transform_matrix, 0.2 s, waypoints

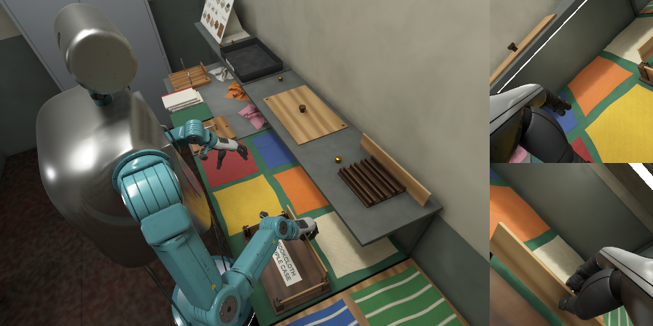R 393 -259 122, 9 -1 -100, 99 -10 9, 0, tips 14 39 124, 20 55 125, 2 54 125. L 322 124 224, 0 0 -100, -99 17 0, 96, tips 15 12 123, 21 -106 124, 4 -106 125. Base. Camera 58 -636 1064, 26 63 -73, 86 -50 -12
right matrix: 0.102 0.991 0.089 0.393 0.995 -0.101 -0.012 -0.259 -0.003 0.090 -0.996 0.122; gripper: 0.000; thumb: 0.014 0.039 0.124; index: 0.020 0.055 0.125; middle: 0.002 0.054 0.125
left matrix: -0.165 -0.986 0.003 0.322 -0.986 0.165 0.001 0.124 -0.002 -0.003 -1.000 0.224; gripper: 0.096; thumb: 0.015 0.012 0.123; index: 0.021 -0.106 0.124; middle: 0.004 -0.106 0.125
base: 0.000 0.000 0.000

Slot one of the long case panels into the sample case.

right matrix: 0.102 0.991 0.089 0.392 0.995 -0.101 -0.012 -0.258 -0.003 0.090 -0.996 0.118; thumb: 0.018 0.067 0.111; index: 0.020 0.039 0.118; middle: 0.004 0.043 0.120
left matrix: -0.165 -0.986 0.004 0.322 -0.986 0.165 0.001 0.124 -0.002 -0.003 -1.000 0.224
